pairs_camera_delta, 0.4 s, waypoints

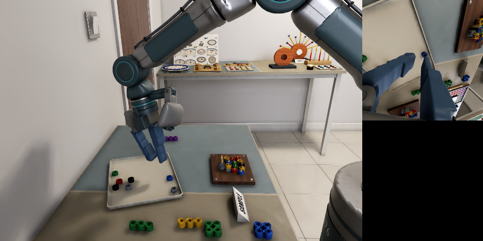R -56 101 712, 27 93 26, 86 -11 -50, 19. Base. Camera 432, -3 -93 -38

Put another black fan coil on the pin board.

position x=-76 y=+30 z=+3 rotation rx=+0.4 ry=+10.7 rz=+5.0
